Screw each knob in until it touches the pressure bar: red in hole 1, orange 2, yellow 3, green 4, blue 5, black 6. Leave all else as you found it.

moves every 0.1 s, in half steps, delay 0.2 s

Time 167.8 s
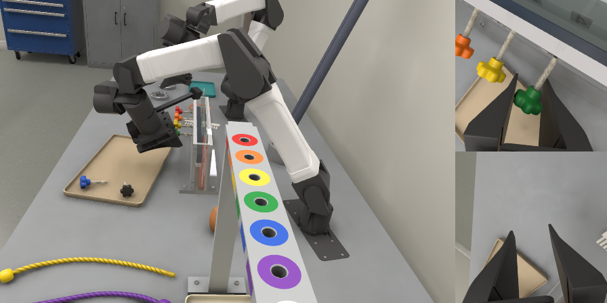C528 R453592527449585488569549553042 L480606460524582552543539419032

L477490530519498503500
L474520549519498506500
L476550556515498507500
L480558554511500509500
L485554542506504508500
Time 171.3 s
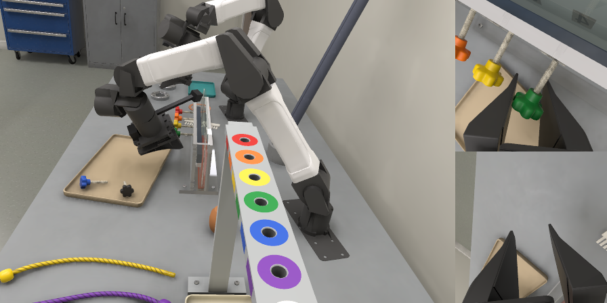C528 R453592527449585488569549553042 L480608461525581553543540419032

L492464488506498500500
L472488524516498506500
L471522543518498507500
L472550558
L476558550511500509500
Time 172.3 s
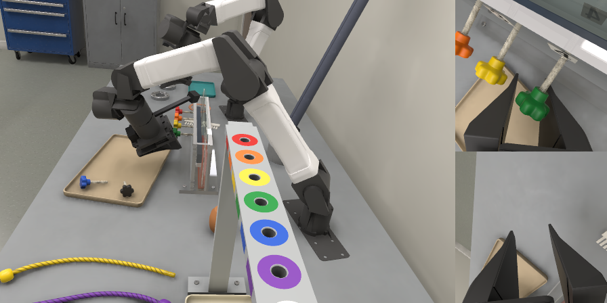C528 R453592527449585488569549553042 L480610463526580554544540420032

L524436444490502494500
L517444452492500494500
L517460459
hold
hold
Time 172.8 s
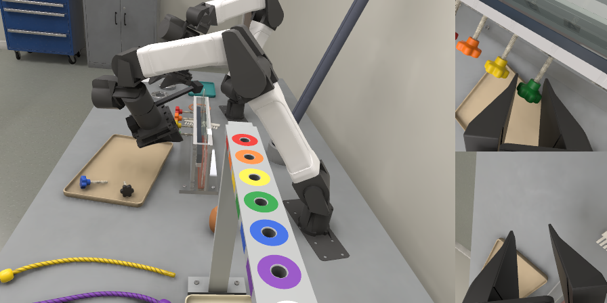C528 R453592527449585488569549553042 L480602459525581554543540419032

hold
L492488501504500501500
L473494532516500506500
L470522551518500507500
L472550560
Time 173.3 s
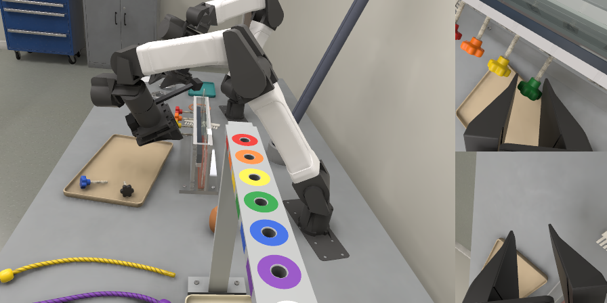C528 R453592527449585488569549553042 L480601459525580554544541420032

L478558557512500510500
L488552542508502509500
L505532512499502504500
L523510480490504499500
L528476455485502495500
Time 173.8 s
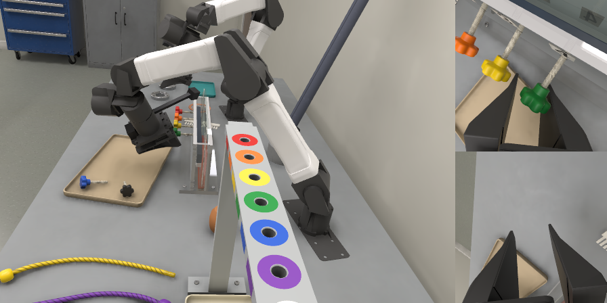C528 R453592527449585488569549553042 L479609464525580555544542420032

L521442444487502497500
L523432446
L520432449493500496500
L518446455
L517462459493500496500
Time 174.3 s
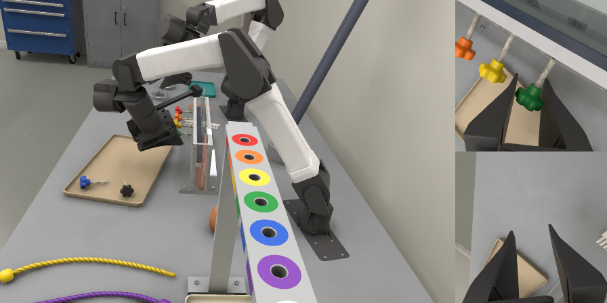C528 R453592527449585488569549553042 L480605460526581552543539418032

L517472462
hold
L516480466
L509484468
L498490472491500498505
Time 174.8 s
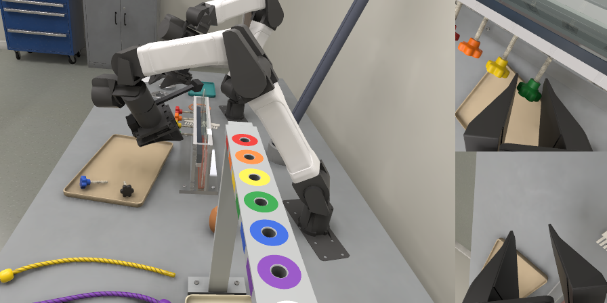C528 R453592527449585488569549553042 L480602459525581553543540419032

L477502478496500499500
L459518486496502502505
L444536486492502506500
L437546478487500512500
L433544461482496518500
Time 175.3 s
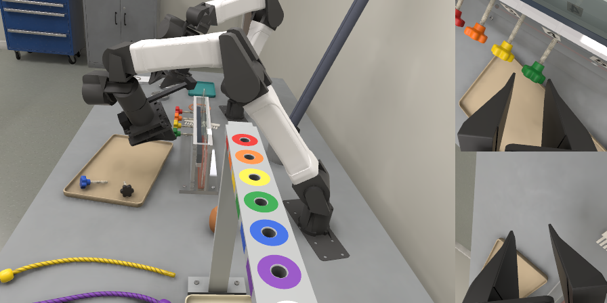C528 R453592527449585488569549553042 L475601457523582553543540419039

L428540449476494525500
L423538439472492526500
L420536437471490528503
L420532434472488526500
L420526434472486526500
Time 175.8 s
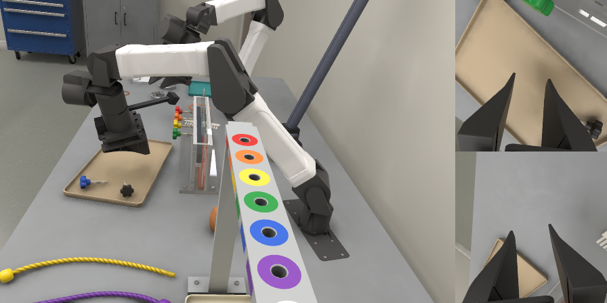C528 R453592527449585488569549553042 L461608449508591541540535415039

L419522431472486526500
L422518431472484526500
L425514431474482525500
L428510433475482523500
L440508444480486520500
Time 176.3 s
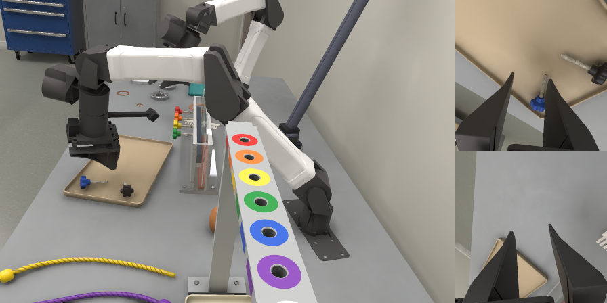C528 R453592527449585488569549553042 L442613433483597518542524412042

L455508457486490514500
L474508475494492508500
hold
hold
hold
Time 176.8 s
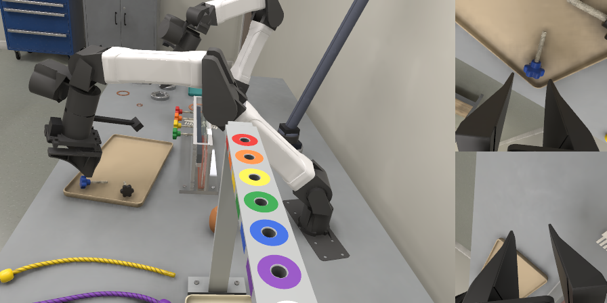C528 R453592527449585488569549553042 L433613423471596505546518413042

L490516494
L487526494498500499500
L484538491498502499500
L485546490498504499500
L491546489500502497500
L497544492
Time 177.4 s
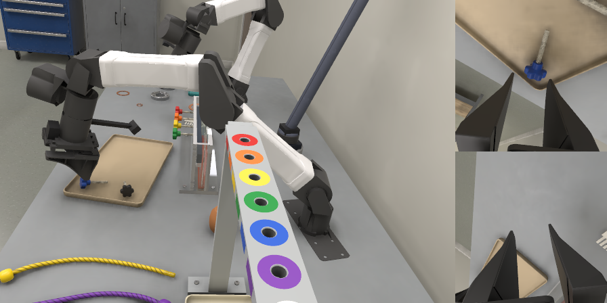C528 R453592527449585488569549553042 L431615423471595505546518413042

L502538494501502496500
L507536495
hold
hold
L505518497500500497460
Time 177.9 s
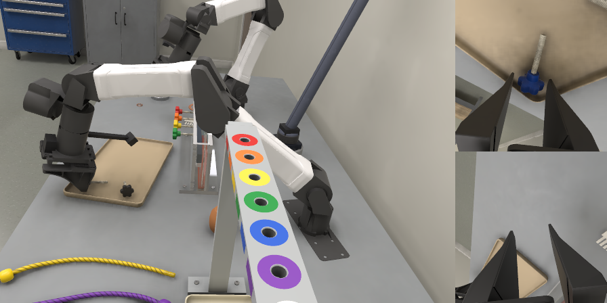C528 R453592527449585488569549553042 L430622422472596505545518413042

hold
hold
hold
hold
hold
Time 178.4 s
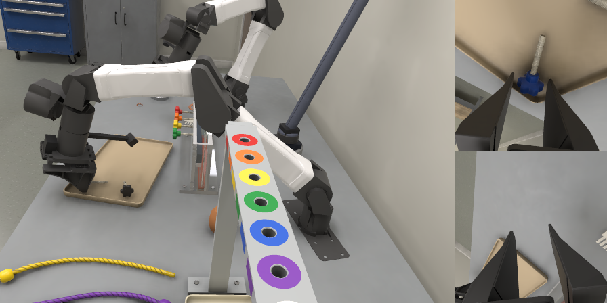C528 R453592527449585488569549553042 L430623422471596505545518413042

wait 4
L504508498
L506496500
L510474498501500498500
L514452502500502500500
L527438518500508500500
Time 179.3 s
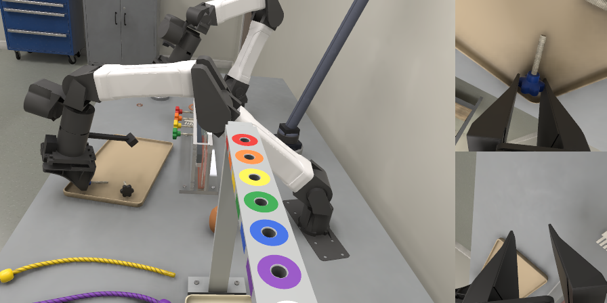C528 R453592527449585488569549553042 L431622422472596505545518413029

L539428531498512499500
L554428551498520496500
L570438565498526490500
L585452567496530486500
L592462562496530483500
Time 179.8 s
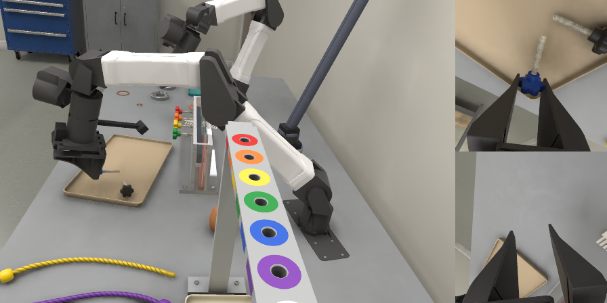C528 R453592527449585488569549553042 L438614427477597506541515410029

L598462555497528482500
L600460549496528483500
L598458542497528485500
L591462535498526487500
L577472526499520492500
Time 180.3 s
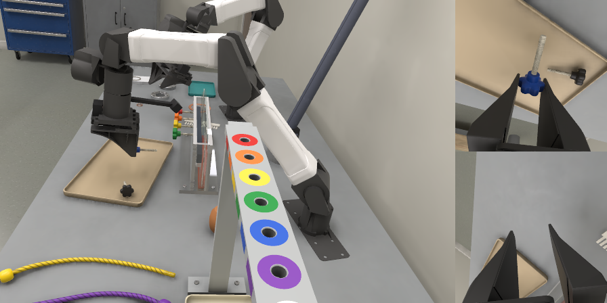C528 R453592527449585488569549553042 L458607441492599506521508403029

L562484516500514494500
L545492509501508498500
L528496508
hold
L506492505
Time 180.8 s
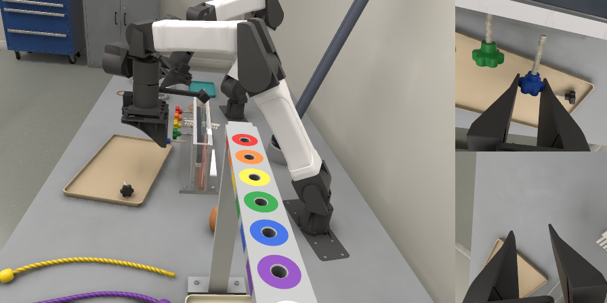C528 R453592527449585488569549553042 L474603446500600505509505400029

hold
L503492505
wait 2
L506490505
L510490503502502501500
L513492503
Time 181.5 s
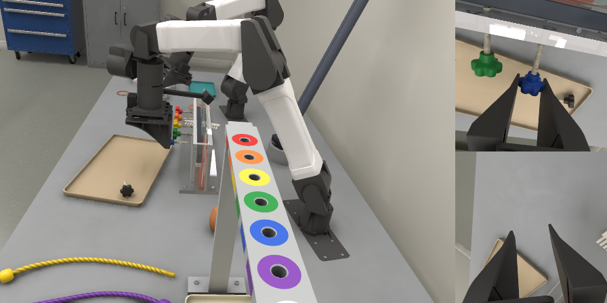C528 R453592527449585488569549553042 L475603446500600505508505400029

L515492505500500500500
L516492503
L516492503
hold
hold
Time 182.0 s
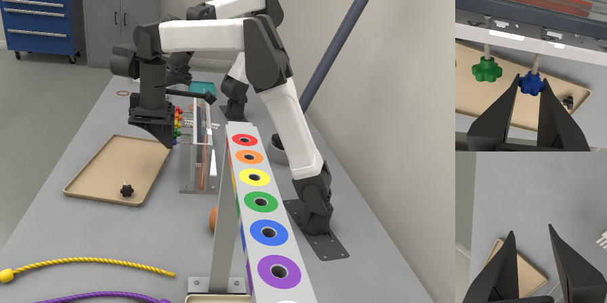C528 R453592527449585488569549553042 L477603446500600504508504400029

L520492501511500496500
L523492501524500497500
L527492505534502494500
L529490506535502493500
L529490503535502493500
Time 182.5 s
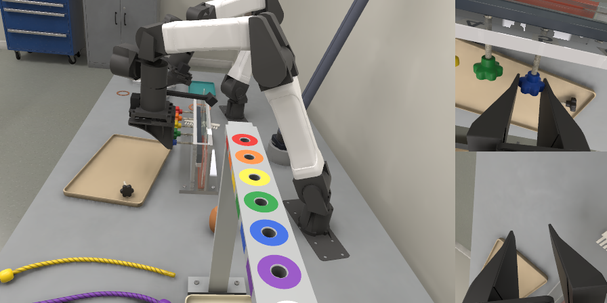C528 R453592527449585488569549553042 L477603446498599513508514401029

L529490503535502493500
L530490505535502493500
L525490505532502496500
L497488503523502507500
L472488499511500518500
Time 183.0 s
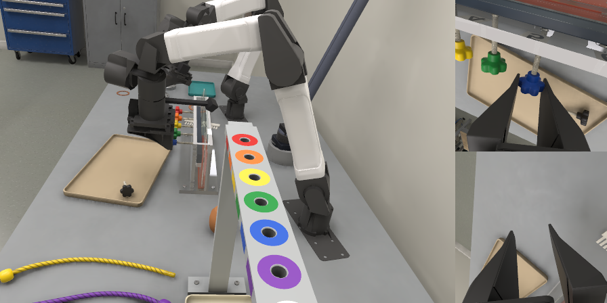C528 R453592527449585488569549553042 L477603446495592538507539408029

L469488500506500518500
L469488500
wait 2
L486490501504500511512
L500494503502500501500
L503496503504498495500
L503498503506494490500
L502498504510490479500
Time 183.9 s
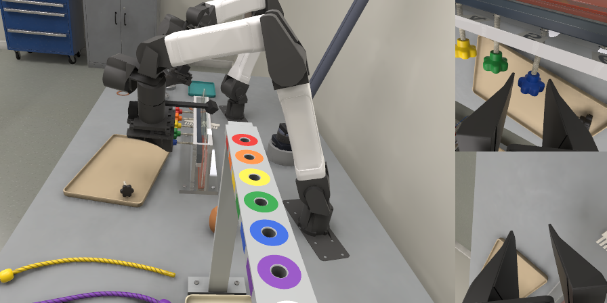C528 R453592527449585488569549553042 L476603447494590543507543410041

L500502506512486471500
L499504504513484466500
L500504503514484465500
L497498503514482465500
L496496502513482466500
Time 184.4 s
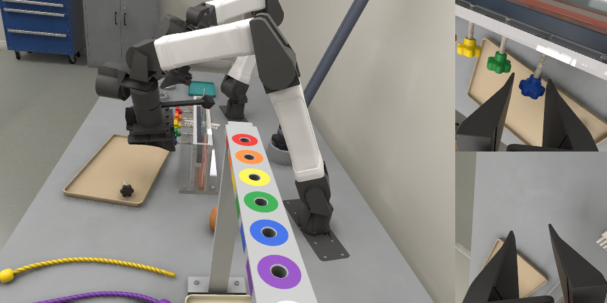C528 R453592527449585488569549553042 L478603447505587548521546414041

L495496503512484471500
L496498502509486477500
hold
hold
hold
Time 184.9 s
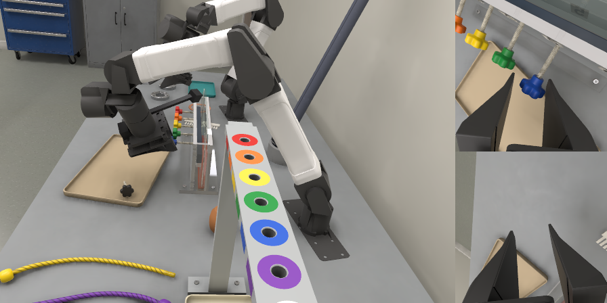C528 R453592527449585488569549553042 L478602448519580557541546421041

L488494514510496498491
L482494527514496499500
L481514541517496501500
L481536553
L484546552512498505500
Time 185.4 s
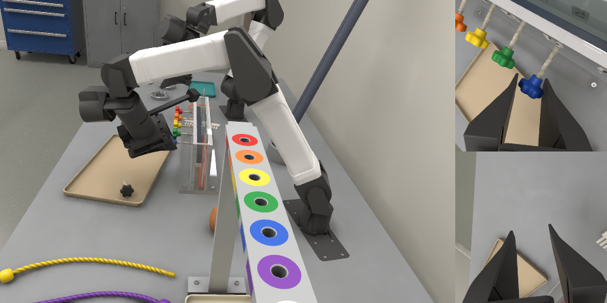C528 R453592527449585488569549553042 L478602448521579558543546422032

L491540535505500504500
L507522504496502502500
L526506472487504497500
L530478452484504497500
L531452442485504495500
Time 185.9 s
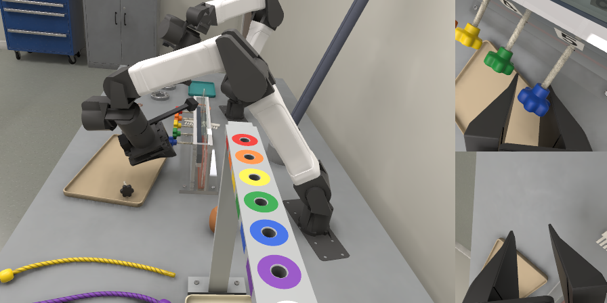C528 R453592527449585488569549553042 L478609451521579558544546423032

L531442445
L525448455494500492500
L505464491507498495500
L485484527516498500500
L480514546517500501500
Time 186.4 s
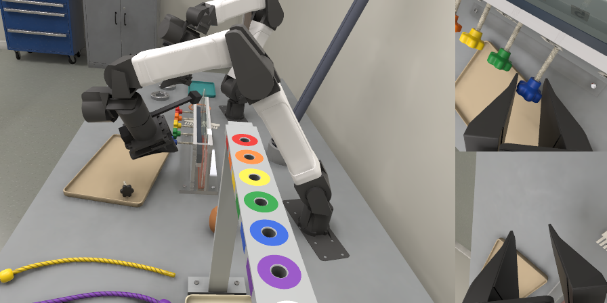C528 R453592527449585488569549553042 L479603447520580557543545422032

L478542557
L483550554512500505500
L492542540506502505500
L509522505496502502500
L525502471488502498500
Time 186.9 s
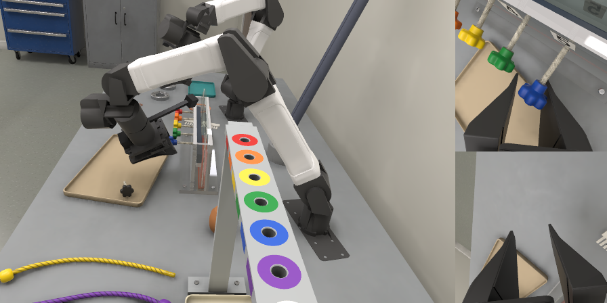C528 R453592527449585488569549553042 L477608451521578559545546423032

L532474451485502495500
L531448442487504494500
L528442442488502492500
L519452459494500495500
L499470492505498497500
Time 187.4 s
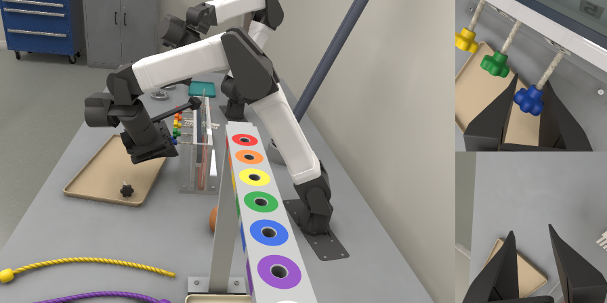C528 R453592527449585488569549553042 L479607449520581556543544421032

L481488528517498501500
L477516546517500501500
L477540554515500505500
L483550551510500506500
L489544538506502505500
